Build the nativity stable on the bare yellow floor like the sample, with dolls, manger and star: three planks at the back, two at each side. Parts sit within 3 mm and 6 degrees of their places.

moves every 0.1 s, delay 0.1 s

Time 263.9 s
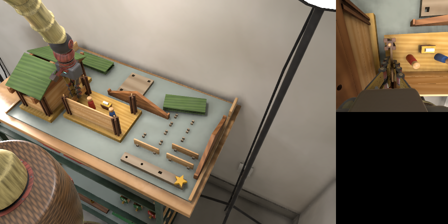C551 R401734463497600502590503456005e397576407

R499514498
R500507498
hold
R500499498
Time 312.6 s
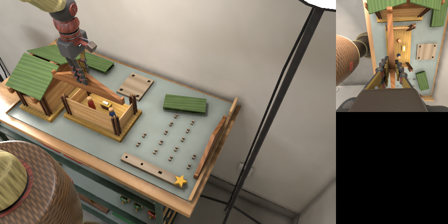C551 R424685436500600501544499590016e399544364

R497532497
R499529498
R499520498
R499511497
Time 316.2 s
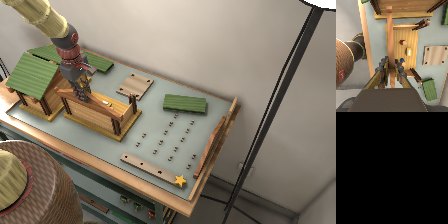C551 R422706435501600503544497590016e402552376

hold
hold
hold
R500499498
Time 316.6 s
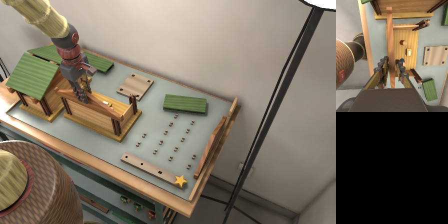C551 R422706435501600503544497590026e402552376

hold
hold
hold
R500491498
R500483498
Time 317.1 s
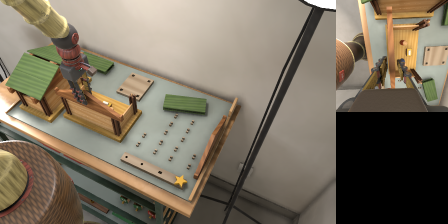C551 R422706435501600503544497590032e402552376

R500469499
R501460498
R508459497500502500500
R516467495499504500500
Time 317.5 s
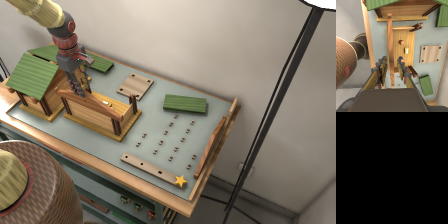C551 R422694435501600503544497590032e400547368

R530480493499508500500
R542490491499511500500
R552497488499514500500
R557499487500516500500
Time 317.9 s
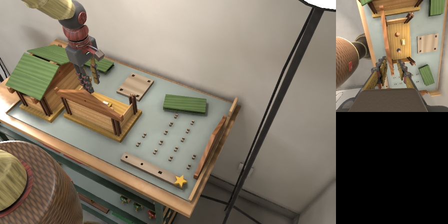C551 R435686432501600502555498584032e402544363

R559499486500517500500
R560499486500517499500
R560499486499517499500
R560500486499517499500
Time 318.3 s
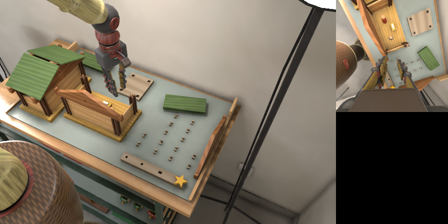C551 R460686427500600502573499568032e412546364

R561500486500517499500
R561500486500517499500
R561499486500517499500
R560500486499517499500
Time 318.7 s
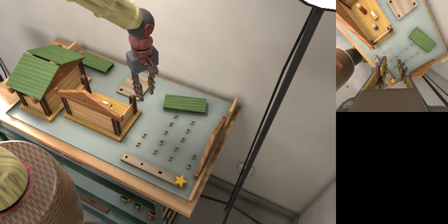C551 R485687422500600501587500549032e424550366

R560501486499517499500
R560503487499517499500
R560511487500517499500
R560522487500517498500
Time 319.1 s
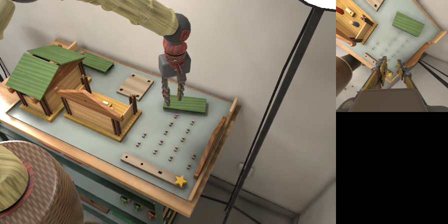C551 R507688417499600500596500529032e439557367

R559534487500517499500
R558541488500516499500
R554544489500515499500
R547544490500513498500
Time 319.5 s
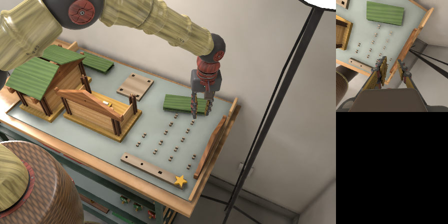C551 R535702412499600500600501503032e457571369

R537539491500511498500
R529532493500509498500
R518522496500506498500
R510514498500504498500
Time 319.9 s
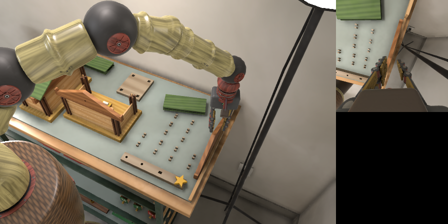C551 R550718408499600500599501488032e471588370

R504505500
hold
hold
hold
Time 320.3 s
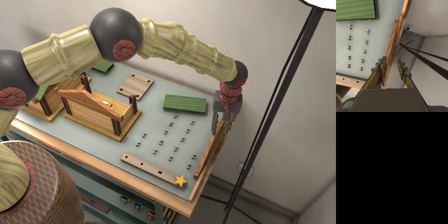C551 R552721408500600500599500486032e473592370

hold
hold
R498498501
R497498501
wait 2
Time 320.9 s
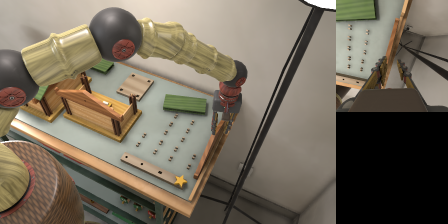C551 R552721409501600500599499486032e473592371

hold
B497500500
B488500500
B475499500
B461499500
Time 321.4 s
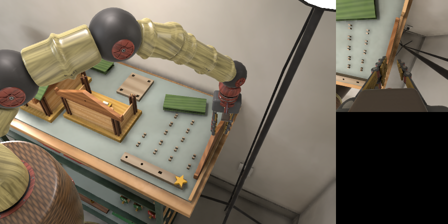C551 R552721408500600500599500486032e472592369

R496495496501500500500 B449499500
B440499500
B435499501
R499500502 B435499501
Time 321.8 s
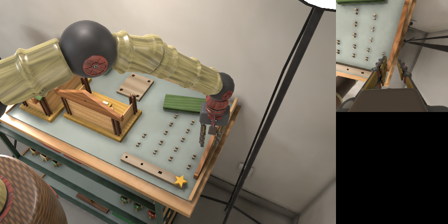C551 R538720392500600501599500486032e459591354

B439499500
B447499500
B457499500
B470499500
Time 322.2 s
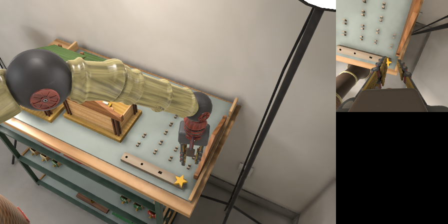C551 R521720374500600501599500486032e443592336

B484500500
hold
hold
hold
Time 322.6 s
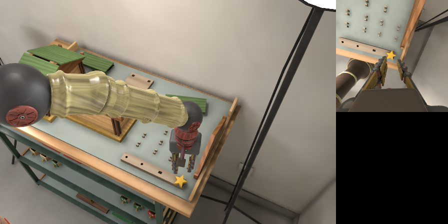C551 R516721368500600501599500486032e438593330

hold
hold
hold
hold
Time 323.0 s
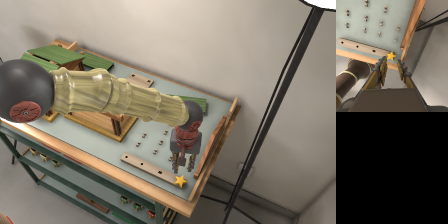C551 R516721368500600501599500486032e437592330

hold
hold
hold
R498501499500500500530
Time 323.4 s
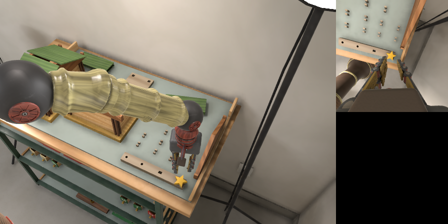C551 R516721368500600500599500486032e437592330

R498506499
R497514499
R498521500
R497527500
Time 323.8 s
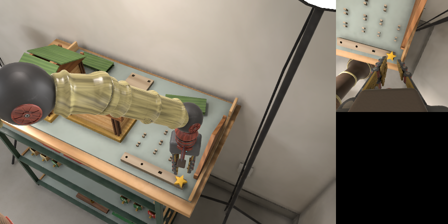C551 R516724368500600501599500486032e438594330

R497528500
R497524500
R497518499
R498512499
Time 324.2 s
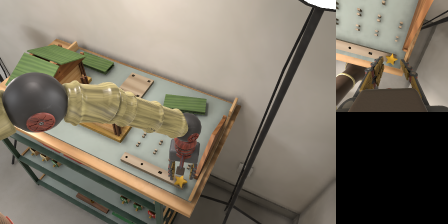C551 R516736368500600500599500486058e441601332

R498507499
hold
R498499500
hold
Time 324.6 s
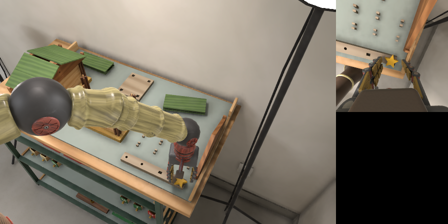C551 R515740368500600500599500486062e442604332

hold
R498503500500500499500
R498507499
R498509499
R499507500
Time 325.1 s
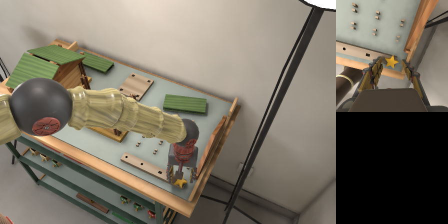C551 R515742368501600500599500486062e442605332

R499503500
hold
hold
hold
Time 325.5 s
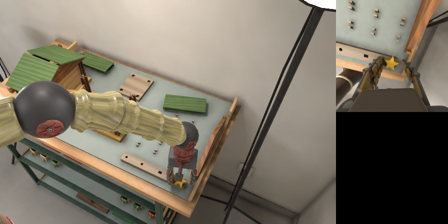C551 R515744368501600500599499486062e442607332

hold
hold
R499498500500500500460
R498498500500500500460
R498498500500500500460
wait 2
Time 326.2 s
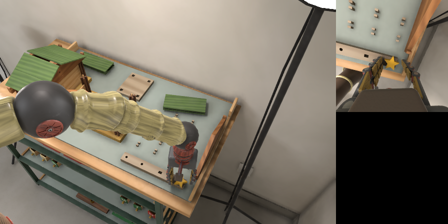C551 R515744368501600500599500486062e442607332

R499498500500500499460
R499498499500500499460
R498498499500500500460
R498498500501500500490
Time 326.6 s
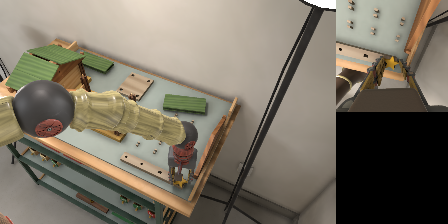C551 R515744368501600500599499486046e442607332

R499498500501500500490
R499496500500500500490
R499493499
R498487500
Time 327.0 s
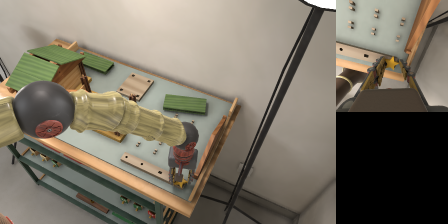C551 R515744368501600501599499486045e442606332

R498481500
R498476500
R498473499
R496475501500500499500
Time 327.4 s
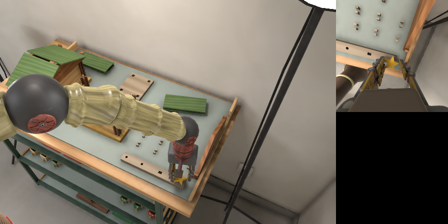C551 R515736368501600501599499486045e441602332

R489484505501500497500
R476490512504500493500
R463490520506500489500
R452486525509500486500
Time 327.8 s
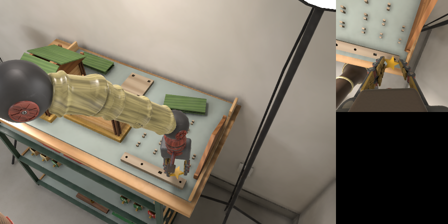C551 R511731370506600503599495486045e435593331

R446484527511500485500
R445484527513499485500
R445485527514499485500
R446487525515499485500
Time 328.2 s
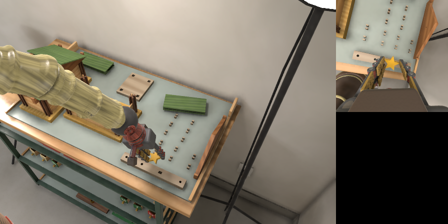C551 R488725382530593520595473483045e418578333

R445487525517499486500e466488505
R443487526519499486500e468496508
R442486527522497487500e473502510
R442488525523496488500
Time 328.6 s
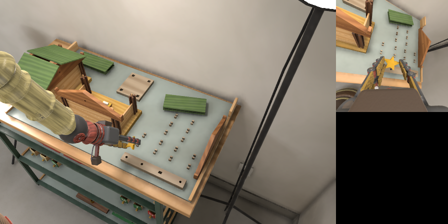C551 R465720393548577541588459475045e402571334

R444488524525495489500
R446490523526495490500
R447492523527494491500
R450493523527493493500
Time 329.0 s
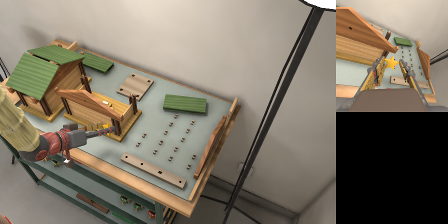C551 R442715403555550566582455465045e393577340

R452494521526492494500
R457494519525492495500
R463496516522492497500
R470497513518493498500
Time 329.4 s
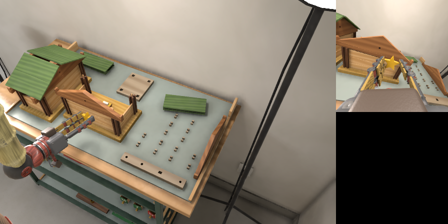C551 R425713411552523582582461459045e387594350

R477498510514494499500
R484498507511495499500
R489499505507497499500
R495499502504498500500
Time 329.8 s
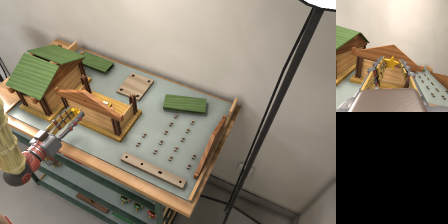C551 R414712416545502589585468458045e384607355

R498499500
hold
R500498499
hold
Re497502497
